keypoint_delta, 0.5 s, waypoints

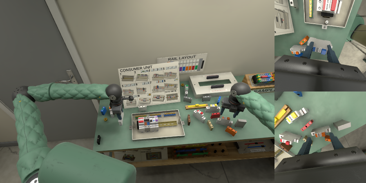R 465 881 580, 0 100 0, 94 0 -35, 61. L -186 848 599, 0 100 1, -8 1 -100, 44. Camera 992, -7 73 68, 100 10 0

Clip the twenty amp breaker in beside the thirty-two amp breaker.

R500501500 L594476498501499508498500489
